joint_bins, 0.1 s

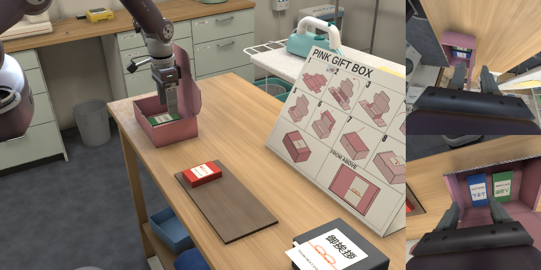R joints -22 59 7 79 0 35 26, 506 -5 104, 0 0 -100, 7 100 0, 67. L joints 19 75 -12 59 -145 -77 53, 585 238 202, -3 -60 -80, 100 -7 2, 35. Torso joints 788. Base. Camera 122 -992 596, 39 78 -50, 87 -48 -7

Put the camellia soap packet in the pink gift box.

138 119 133 139 129 122 118 189 128 128 128 128 128 128 128 96 128 128 128 128
